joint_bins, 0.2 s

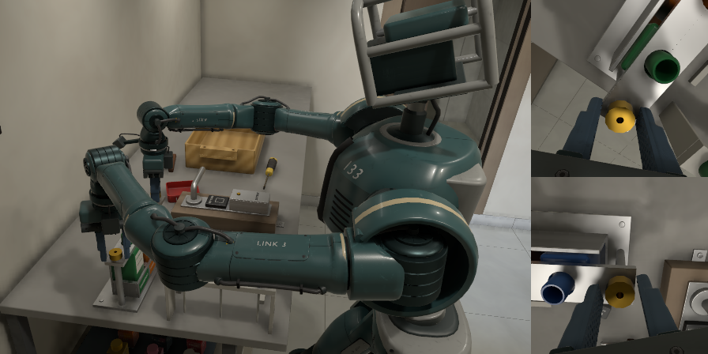R joints 79 34 -73 72 -102 96 20, 571 -228 150, 2 1 -100, 27 -96 -1, 35. L joints 84 4 -81 54 -100 94 -18, 573 22 149, 1 1 -100, -92 -39 -1, 35. Torso joints 393. Base. Camera 208 733 748, 8 -88 -47, -99 -12 6

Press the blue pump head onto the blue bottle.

128 128 128 128 128 128 128 81 128 128 128 127 129 128 128 81 128 128 128 128
